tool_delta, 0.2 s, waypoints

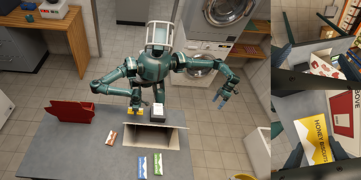R 49 1092 706, 0 100 0, -8 0 -100, 57. L 645 974 707, -34 85 -40, -14 -47 -87, 110. Base. Camera 1194, 3 76 64, 100 -4 0

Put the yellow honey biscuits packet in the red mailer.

R448501479501500500487 L500500500 B500500500
